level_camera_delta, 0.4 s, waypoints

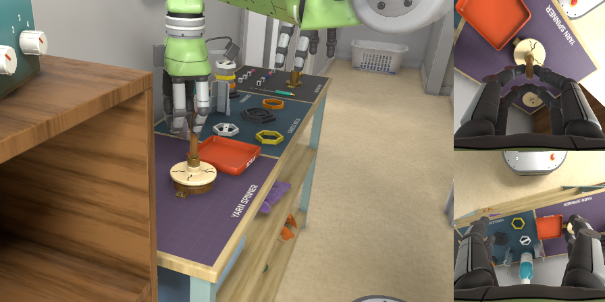R 158 171 783, 0 100 0, -56 0 -83, 126, tips 18 -74 147, 18 74 147, -18 74 147, -18 -74 147. L -57 271 655, 0 100 0, 37 0 -93, 6, tips 18 11 146, 18 -11 146, -18 -5 145, -18 4 145. Camera 386, 2 43 90, 100 -5 0

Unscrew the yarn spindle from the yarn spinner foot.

R501500500500500500500 L508497490500416500494t500467478i500545465m500541466r500459465
